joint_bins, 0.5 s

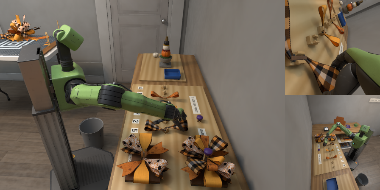R joints -30 122 96 19 62, 566 -405 871, 49 -21 -85, 48 87 6, 53, tips 15 13 124, 24 81 125, 6 81 125, -10 40 66. Torso joints 498. Base. Camera 59 -1089 1593, 31 78 -54, 93 -37 0

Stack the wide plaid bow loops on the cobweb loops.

128 128 128 128 128 90 128 137 127 127 124 127 128 125 127 128 128 126 128 128 128 128
